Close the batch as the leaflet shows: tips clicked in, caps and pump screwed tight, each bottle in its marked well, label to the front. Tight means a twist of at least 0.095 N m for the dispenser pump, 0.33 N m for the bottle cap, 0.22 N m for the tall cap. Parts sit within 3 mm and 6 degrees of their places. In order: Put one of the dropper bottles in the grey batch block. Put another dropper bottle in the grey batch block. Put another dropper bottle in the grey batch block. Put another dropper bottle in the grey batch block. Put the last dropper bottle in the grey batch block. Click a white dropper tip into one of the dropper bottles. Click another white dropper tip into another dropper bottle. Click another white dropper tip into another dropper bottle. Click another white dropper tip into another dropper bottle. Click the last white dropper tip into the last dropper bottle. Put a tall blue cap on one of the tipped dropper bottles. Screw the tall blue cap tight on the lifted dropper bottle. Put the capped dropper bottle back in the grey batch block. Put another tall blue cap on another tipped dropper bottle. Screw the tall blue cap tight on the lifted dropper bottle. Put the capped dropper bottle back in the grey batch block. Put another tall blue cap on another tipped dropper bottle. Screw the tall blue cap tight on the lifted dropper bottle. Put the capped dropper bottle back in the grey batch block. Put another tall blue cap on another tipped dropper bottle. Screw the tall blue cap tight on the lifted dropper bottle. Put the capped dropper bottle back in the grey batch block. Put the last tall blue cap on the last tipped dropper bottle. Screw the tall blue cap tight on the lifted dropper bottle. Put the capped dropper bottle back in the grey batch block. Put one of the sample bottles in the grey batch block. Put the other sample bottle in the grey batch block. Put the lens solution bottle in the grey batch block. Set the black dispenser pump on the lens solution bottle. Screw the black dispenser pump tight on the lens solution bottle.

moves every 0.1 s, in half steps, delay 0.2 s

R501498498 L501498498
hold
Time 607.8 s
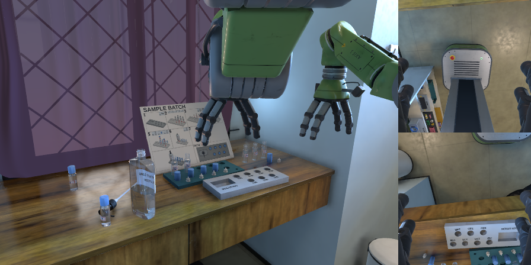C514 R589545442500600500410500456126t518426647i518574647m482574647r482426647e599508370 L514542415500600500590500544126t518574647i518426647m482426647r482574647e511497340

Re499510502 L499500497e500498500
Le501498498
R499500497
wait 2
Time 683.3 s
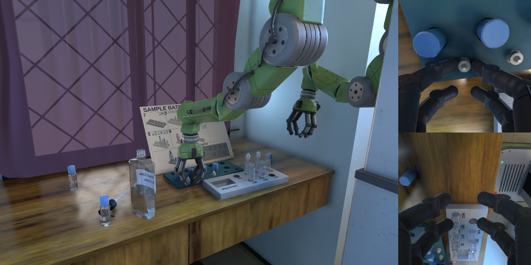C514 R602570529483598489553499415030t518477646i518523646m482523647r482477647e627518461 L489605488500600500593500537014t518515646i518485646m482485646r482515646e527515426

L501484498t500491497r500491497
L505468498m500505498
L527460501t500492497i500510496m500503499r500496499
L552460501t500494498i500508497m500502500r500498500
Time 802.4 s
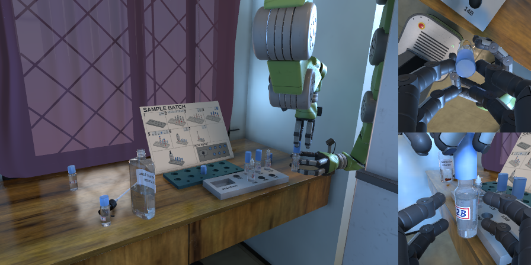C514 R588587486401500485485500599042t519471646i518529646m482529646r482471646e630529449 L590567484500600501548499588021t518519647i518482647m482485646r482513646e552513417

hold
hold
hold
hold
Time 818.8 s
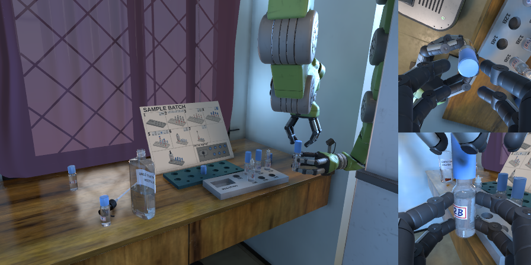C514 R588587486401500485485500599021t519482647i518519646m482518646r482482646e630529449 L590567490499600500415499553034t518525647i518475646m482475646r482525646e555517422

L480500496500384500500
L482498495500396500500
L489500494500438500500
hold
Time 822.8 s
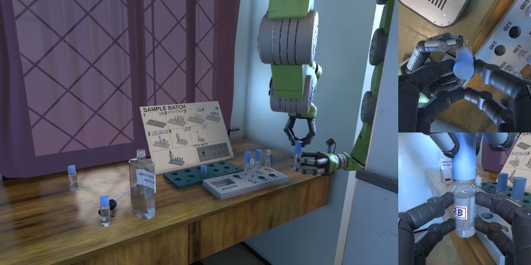C514 R588587486401500485485500599020t519482647i518518646m482518646r482482646e630529449 L589568490500600500418500558017t519516647i518483647m482494643r482506643e554516422

L504500480500616500500
L500500479500616500500
L495500479500616500500
L493500480500616500500
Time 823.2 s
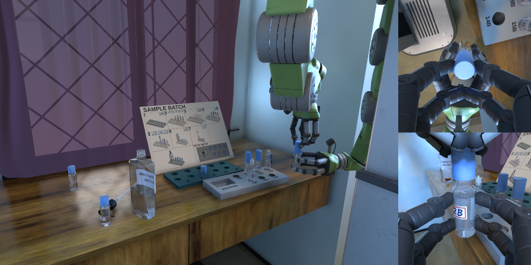C514 R588587486401500485485500599020t519482647i518518646m482518646r482482646e630529449 L591568487500600500489500599017t519516647i518483647m482495643r482506643e554515420

L489500483500616500500
L485500485500616500500
L483500489500618500500
L482500491500616500500
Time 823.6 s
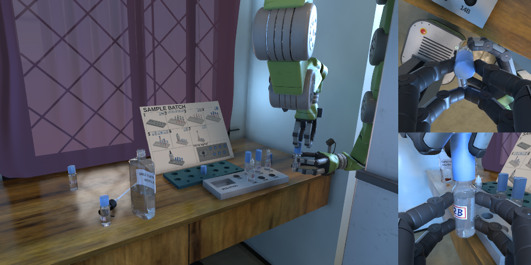C514 R587587486401500485485500599020t519482647i518518646m482518646r482482646e630529449 L590568483500600500567500575017t519516647i518483647m482495643r482506643e552513416

Re500502500 L480500494500616500500e491480491
L480500499500616500500
L480500503500616500500
L483500507500618500500
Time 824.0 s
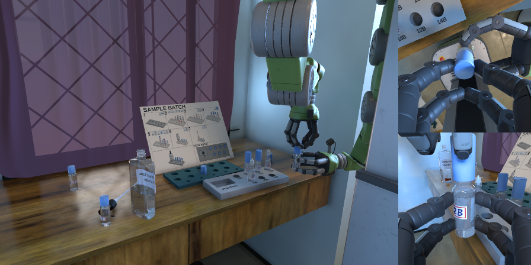C514 R587587486401500485485500599020t519482647i518518646m482518646r482482646e630529449 L586568481500600500600500500017t519516647i518483647m482495643r482506643e550510414

L486500509502610501500t500486495i500520493m500509496r500491496
L493500505502570501500t500495499i500507498m500503499r500497499
Lt500501500i500499500m500499500r500501500
L498500499t500501500m500499500r500501500
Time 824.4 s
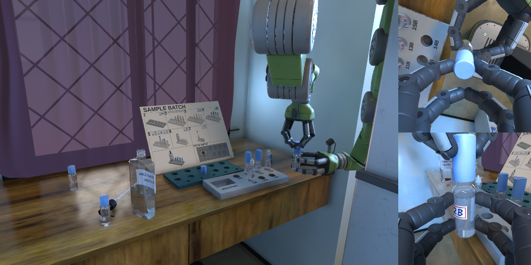C514 R587587486401500485485500599020t519482647i518519646m482518646r482482646e630529449 L583568483500600500568500426018t519516647i518482647m482494643r482506643e549507414

Lt500502500i500498500m500498500r500502500
L499500497500500500500t500502500i500498500m500498500r500502500
Lt500505500i500495500m500492501r500508501
Lt500508499i500494499m500487502r500513502
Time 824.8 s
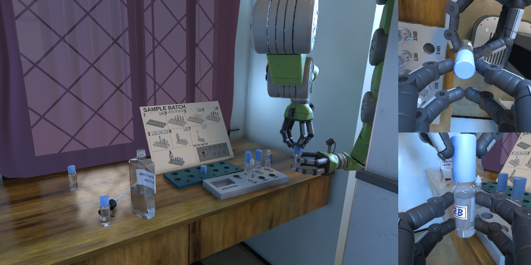C514 R587587486401500485485500599020t519482647i518519646m482518646r482482646e630529449 L582568483500600500559500419022t519518647i518480647m482493643r482508643e549506414

Lt500505499i500496499m500487502r500513502
Lm500490502r500510502
Lm500494502r500506502
Lm500496501
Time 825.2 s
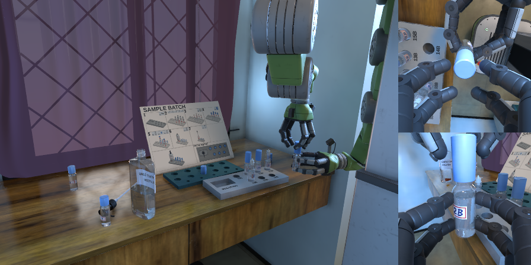C514 R588587486401500485485500599020t519482647i518519646m482518646r482482646e630529449 L582568483500600500559500419034t519525647i518475646m482482645r482518645e549506414

hold
Lr500501500
L499498497500492500500
L504498493500454500500r500501500
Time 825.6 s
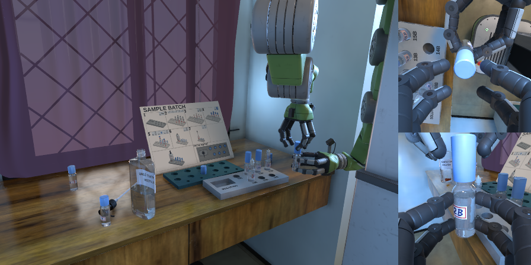C514 R588587486401500485485500599020t519482647i518519646m482518646r482482646e630529449 L582568483500600500559500419034t519525646i518475646m482476646r482524647e549506414

L511498488500410500500
L514500487500388500500
L516500491500384500500
L519500494500384500500
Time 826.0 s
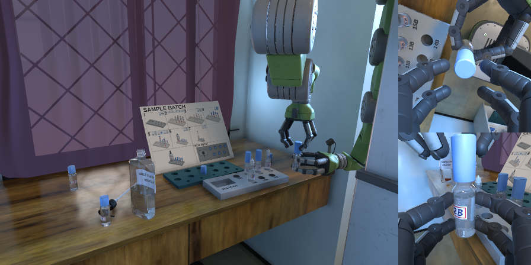C514 R587587486401500485485500599020t519482647i518519646m482518646r482482646e630529449 L584568482500600500581500442034t519525646i518475646m482475646r482525647e549508413

L517498498500384500500
L517498502500384500500
L518500505500384500500
L516500509500384500500
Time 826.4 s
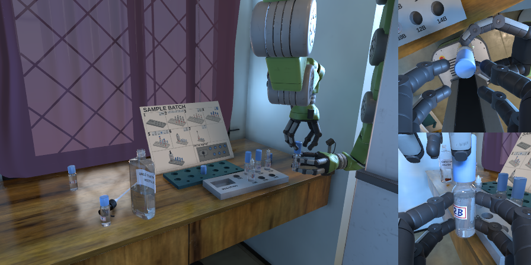C514 R588587486401500485485500599020t519482647i518519646m482518646r482482646e630529449 L587568481500600500598500522034t519525646i518475646m482475646r482525647e550511414

L512498511500384500500
L509498514500382500500
L505500516500382500500
L500500516502384501500
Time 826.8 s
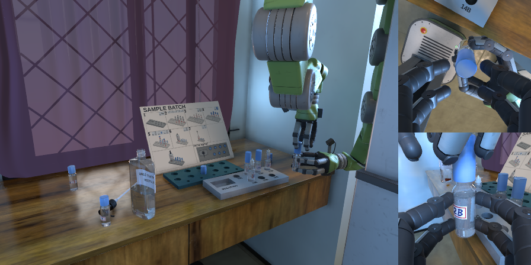C514 R588587486401500485485500599020t519482647i518519646m482518646r482482646e630529449 L590568483500600500549500587034t519525646i518475646m482475646r482525647e552513417

L496498516502384501500
L492498514501384498500
L490498515501384498500
L487500511500384500500
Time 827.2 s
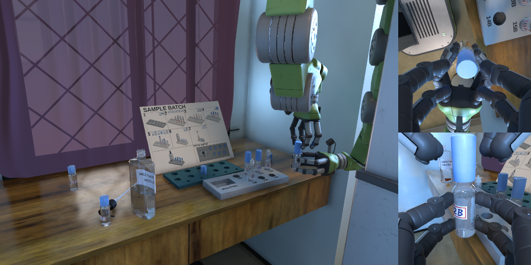C514 R588587486401500485485500599020t519482647i518519646m482518646r482482646e630529449 L591568487500600500468500595034t519525646i518475646m482475646r482525647e554516420

L484498509500384500500
L481498506500384500500
L481498501500384500500
L481500497500384500500
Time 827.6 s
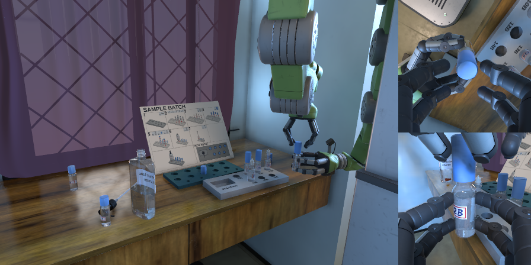C514 R588587486401500485485500599020t519482647i518519646m482518646r482482646e630529449 L588568490500600500408500539034t519525646i518475646m482475646r482525647e554518422

L482500495500392500500
L488500493500430500500
hold
L499498497500496500500
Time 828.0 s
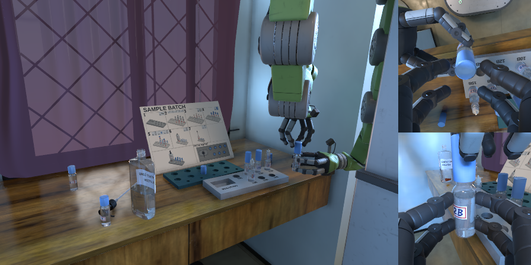C514 R588587486401500485485500599020t519482647i518519646m482518646r482482646e630529449 L585568490500600500409500459034t519525646i518475646m482475646r482525647e553520422

hold
Rt500521491i500473488m500472487r500528487 Lt500498500i500502500m500502500r500497500
Rt500531483i500460476m500458475r500542475 L499498497t500492500i500508500m500508500r500492500
Rt500535479i500454469m500453468r500547468 Lt500488500i500511500m500511500r500488500
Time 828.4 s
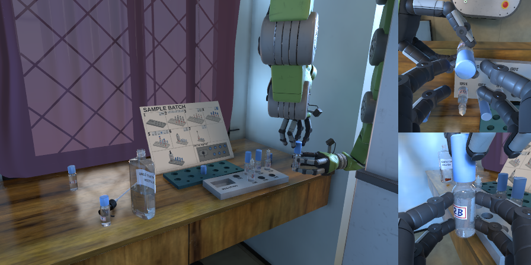C514 R588587486401500485485500599020t519482647i518519646m482518646r482482646e630529449 L584568490500600500415500448034t519525646i518475646m482475646r482525647e553520421

Rt500535479 Lt500489500i500511500m500511500
Rt500535479m500453468 L499498497500508500500t500492497i500512496m500512496r500487495
L505498498500546500500t500481489i500530484m500527485r500473484
L512500502500590500500t500470481i500544470m500537473r500462472
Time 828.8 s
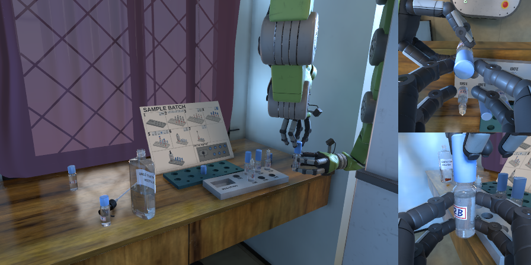C514 R588587486401500485485500599019t519483646i518518645m482518646r482483646e630529449 L584568490500600500414500448020t519517647i518481647m482484647r482515647e553520421

L518500501500612500500t500469481m500531477r500469477
L518498496500616500500t500469481i500544470m500531478r500469478
L517498493501616498500i500544469m500531478
L515498490501616498500
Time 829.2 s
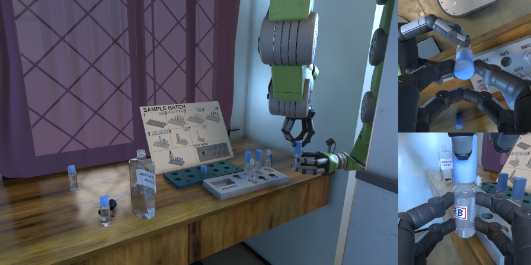C514 R587587486401500485485500599019t519483646i518518645m482517646r482483646e630529449 L586568491500600500400500499017t519516645i518483646m482495641r482504640e554519422

L513498484500616500500m500531477
L511498483502618501500
L508498481500616500500
L504498480500616500500
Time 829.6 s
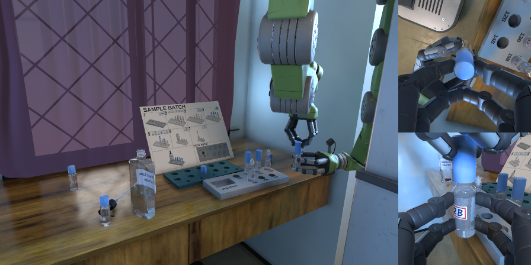C514 R588587486401500485485500599019t519483646i518518645m482518646r482483646e630529449 L590568489500600500432500574016t519515645i518483646m482495641r482504641e554517422

L500498479500616500500
L497498480500616500500
L493498480500616500500
L490498481500616500500
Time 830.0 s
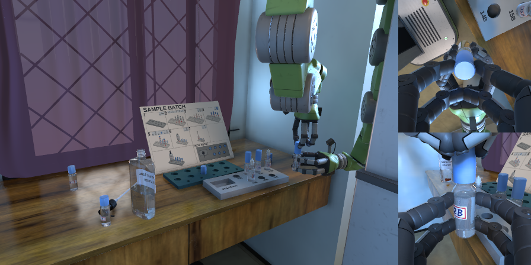C514 R588587486401500485485500599019t519483646i518518645m482518646r482483646e630529449 L591568486500600500510500600016t519515645i518483646m482495641r482504641e553515419

L486498483500618500500
L484498487500616500500
L481498492500616500500
L480500496500616500500
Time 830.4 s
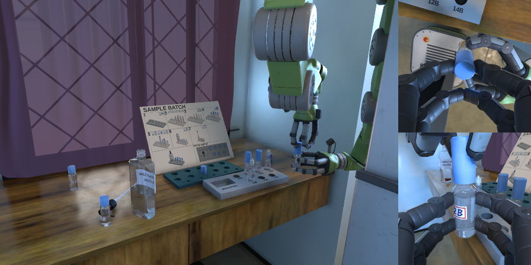C514 R587587486401500485485500599019t519483646i518518645m482518646r482483646e630529449 L589568482500600499581500559016t519515645i518483646m482495641r482504641e552513416

L480500499500616500500
L483498502502616501500
L483498507502618501500
L485498508500610500500t499476487i500536478m500525484r500476484
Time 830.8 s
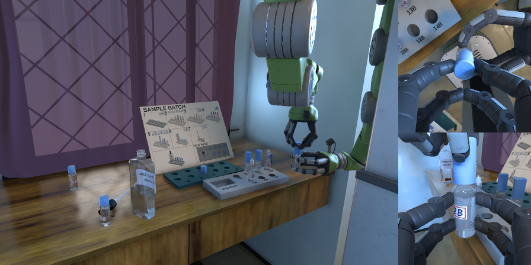C514 R587587486401500485485500599019t519483646i518518645m482517646r482483646e630529449 L585569482500600499598500479016t519515645i518483646m482495641r482504641e550511414

L491498504500570500500t500491497i500514495m500509496r500491496
Lt500501500i500500501m500500501r500500501
L498498499500504500500t500501500i500499500m500499500r500501500
Lt500501499i500499499m500499499r500501499
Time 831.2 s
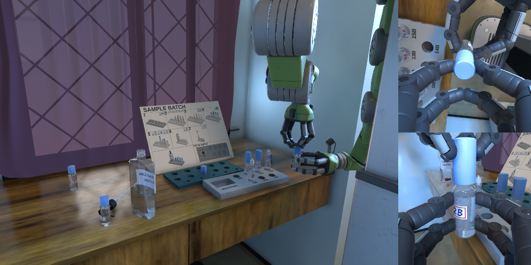C514 R587587486401500485485500599019t519483646i518518645m482517646r482483646e630529449 L583569483500600500560500420017t519516645i518483646m482494641r482504641e550508414

Lt500501499i500499499m500499499r500501499
Lt500505500i500495500m500492501r500508501
Lt500508501i500494500m500488503r500513503
Li500496500m500487503r500514504
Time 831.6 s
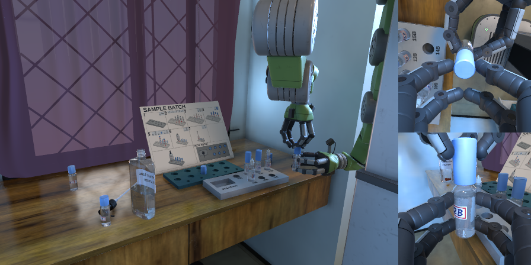C514 R587587486401500485485500599019t519483646i518518645m482517646r482483646e630529449 L583569483500600499558500419022t519519645i518480646m482492642r482507641e550508414

Lt499502501i500498500m500490503r500511504
Lm500494502r500507502
Lm500496501r500504501
L502500496500492500500m500498501r500503501
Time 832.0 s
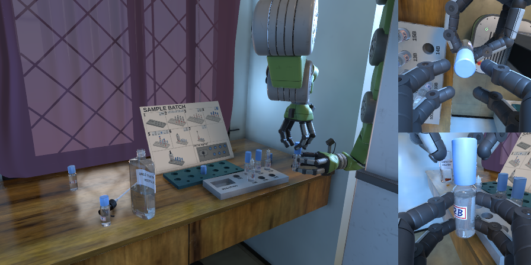C514 R588587486401500485485500599019t519483646i518518645m482517646r482483646e630529449 L583569483500600499559500419034t519526646i518476646m482479645r482520645e550508414

L507500492500454500500
L511498488502412501500t500501500
L514498487502388501500
L517498489501384498500
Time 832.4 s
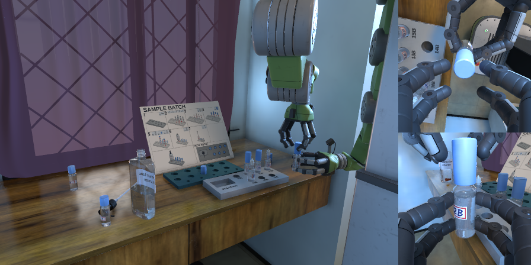C514 R587587486401500485485500599019t519483646i518518645m482517646r482483646e630529449 L583569483500600499569500427033t518524647i518475646m482475646r482524647e550509414

L517500493501384498500
L519500499500384500500
L519500503500382500500
L517498507500384500500
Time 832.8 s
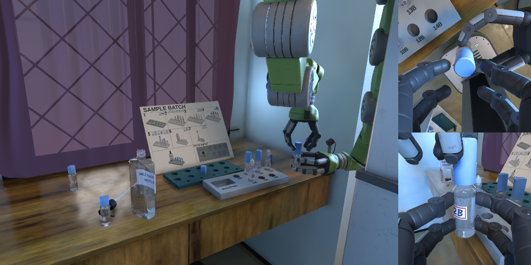C514 R588587486401500485485500599019t519483646i518518645m482517646r482483646e630529449 L587569481500600500600500500034t518525647i518475646m482475647r482525647e550512414

L513498509500384500500
L512500511500384500500
L509500514500382500500
L505498516500384500500
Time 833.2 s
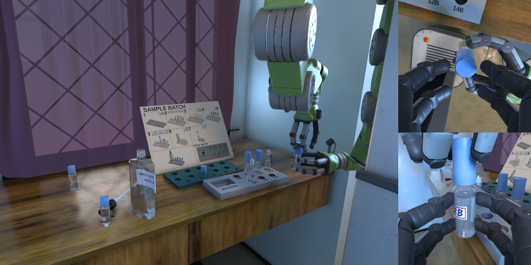C514 R588587486401500485485500599019t519483646i518518645m482517646r482483646e630529449 L590569483500600500566500575034t518525647i518475646m482475647r482525647e552514417

L500498516500384500500
L498498517500384500500
L493500517500384500500
L490498515502384501500
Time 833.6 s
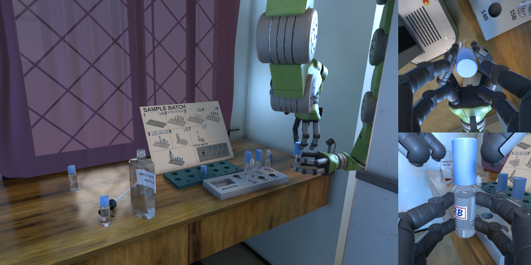C514 R588587486401500485485500599019t519483646i518518645m482517646r482483646e630529449 L592569486500600499488501599034t518525647i518475646m482475647r482525647e554516420

L485500510502384501500
L483500507501384498500
L482500504501384498500
L481498501500384500500
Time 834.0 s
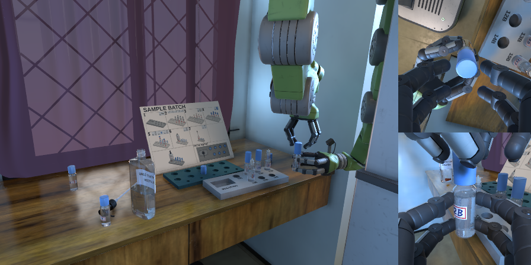C514 R588587486401500485485500599019t519483646i518518645m482517646r482483646e630529449 L590569490500600500418500557034t518525647i518475646m482475647r482525647e555518422

L480498499500384500500
L480498494500390500500
L488500493500430500500
L496500495500472500500
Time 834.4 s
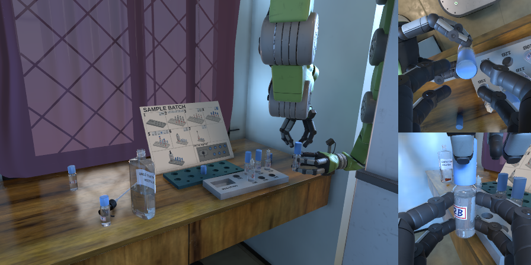C514 R588587486401500485485500599019t519483646i518518645m482517646r482483646e630529449 L586569491500600500403500477034t518525647i518475646m482475647r482525647e553520422

hold
hold
hold
hold
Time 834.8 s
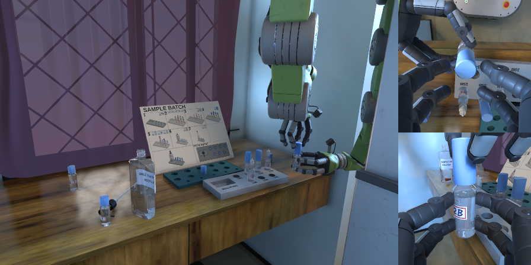C514 R588587486401500485485500599019t519483646i518518645m482517646r482483646e630529449 L584569490500600500415500448034t518525647i518475646m482475647r482525647e553521421

hold
hold
hold
hold
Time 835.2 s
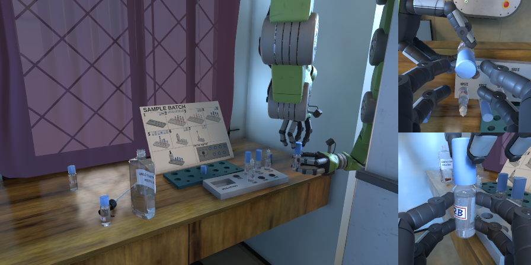C514 R588587486401500485485500599019t519483646i518518645m482517646r482483646e630529449 L584569490500600500415500448034t518525647i518475646m482475647r482525647e553521421

hold
hold
hold
L496498498t500498500i500501501m500502500r500498500
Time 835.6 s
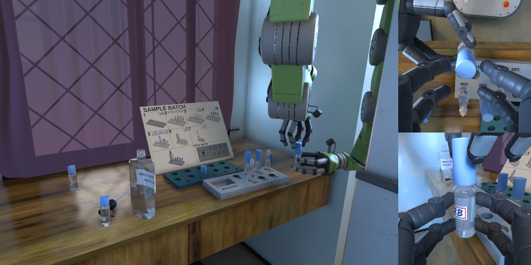C514 R588587486401500485485500599019t519483646i518518645m482517646r482483646e630529449 L584569490500600500415500448034t518525647i518475646m482475647r482525647e553521421

Lt500493500i500506501m500507500r500492500
Lt500488500i500511500m500512500r500488500
L499498497499508502500t500488500i500513500m500512500r500488500
L504498500499544502500t500496499i500508498m500507498r500493498
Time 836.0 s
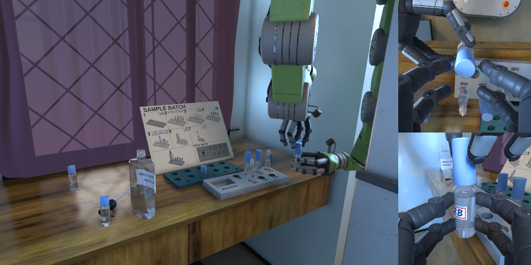C514 R588587486401500485485500599019t519483646i518518645m482517646r482483646e630529449 L584569490500600500415500448031t518523647i518476647m482477647r482523647e553521421

L512498502500584500500t500482490i500529485m500524486r500475486
L516500500500604500500t500469480i500546467m500539471r500461470e505486503
Re500500500 L517500498500608500500t500463475i500550460m500539467r500460466e504484500
L517498493501610498500t500463475i500549460m500537470r500463469
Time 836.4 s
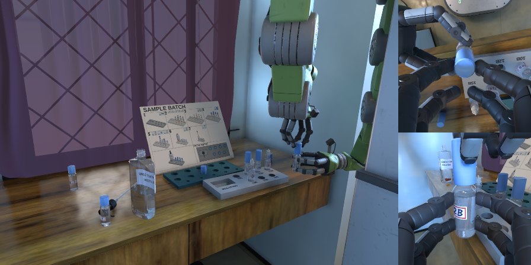C514 R587587486401500485485500599019t519483646i518518645m482517646r482483646e630529449 L585569491500600500403500476019t518517647i518483647m482492644r482508644e553520422

L515498490501610498500t501461474i500551458m500538469r500462468
L512496486500610500500
L511498483500610500500t501462475i500552458m500538469
L508498481500610500500
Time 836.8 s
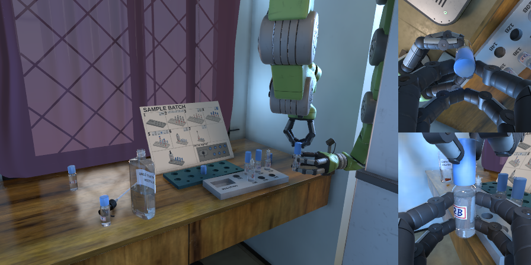C514 R587587486401500485485500599019t519483646i518518645m482517646r482483646e630529449 L589569490500600500414500552016t518515645i518484646m482495640r482504641e554518422

L505498482500610500500
L501498482502608501500
L497496480502608501500
L494498481500610500500
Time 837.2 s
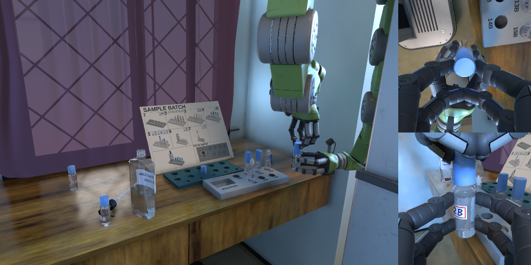C514 R587587486401500485485500599019t519483646i518518645m482517646r482483646e630529449 L591569487500600500477500597016t519515645i518484646m482496641r482504641e554516421

L491498484500610500500
L488498484502608501500
L486496488502602501500
L490496493500566500500
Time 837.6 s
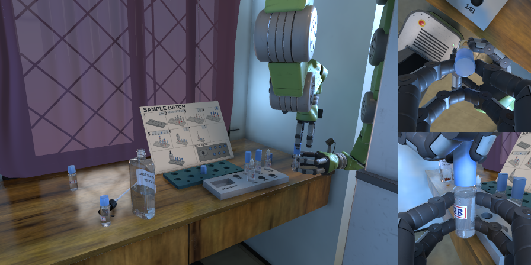C514 R587587486401500485485500599019t519483646i518518645m482517646r482482646e630529449 L591569484500600499553500585016t519515645i518484646m482496641r482504641e553515417

L495496497500526500500
hold
L497498501
hold
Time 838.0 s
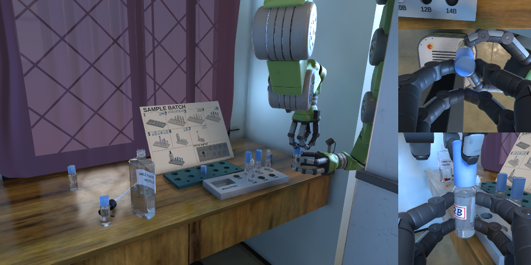C514 R587587486401500486486500599019t519483646i518518645m482517645r482482646e630529449 L589569482500600499586500550016t520515645i518484646m482496641r482504641e551513416

hold
L490496497502542501500
L485496494502578501500t498462475i501552458
L488496496503564499500t497462475i501552458
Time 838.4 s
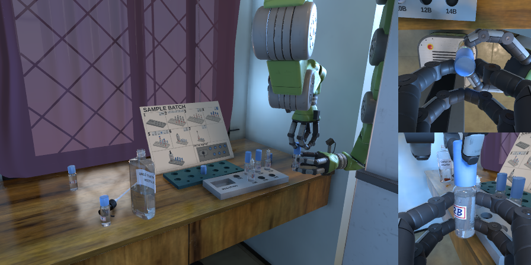C514 R587587486401500486486500599019t519483646i518518645m482517645r482482646e630529449 L589569482500600499586500550016t520515645i518484646m482496641r482504641e551513416

Li502552458
Ri500456472m500456471r500549466 L498498499500506500500i502552458
Li502552458
Li502552458
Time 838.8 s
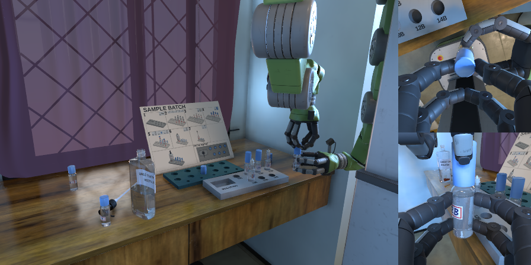C514 R587587486401500486486500599018t519482647i518516644m482515643r482480647e630529448 L587569481500600500599500515016t520515645i518484646m482496641r482504641e550512414

Li502552458
Li502552458
L498496499502506501500i502552458
L496496500502516501500i502552458
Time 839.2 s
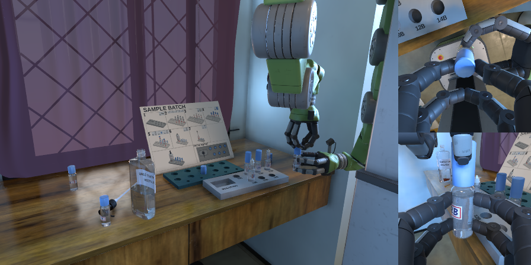C514 R587587486401500486486500599018t519482647i518516643m482514643r482480647e630529448 L587569481500600499599500515016t519515645i518484646m482496641r482504641e550512414

L496498500502518501500i502552458
L498498499501512498500i502552458
Ri500458473m500458473r500550464 Li503552458
Li503552457
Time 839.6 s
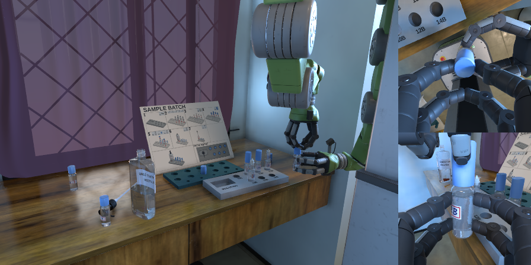C514 R587587486401500487487500599018t519481647i518516643m482514643r482480648e630529448 L587569481500600499600500508016t519515645i518484646m482496641r482504641e550512414

L498496499502502501500i503552457
Li503552457
Li503552457
Li503552457
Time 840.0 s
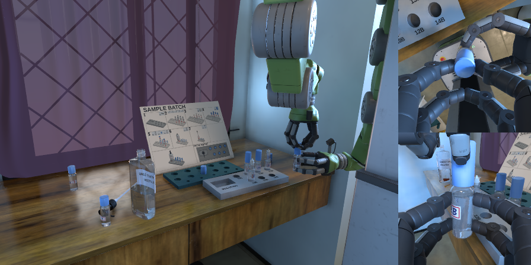C514 R587587486401500487487500599018t519481647i518515643m482514643r482480648e630529448 L587569481501600499600500507016t519515645i518484646m482496641r482504641e550512414

Li503552457
Li503552457
Li503552457
Li503552457
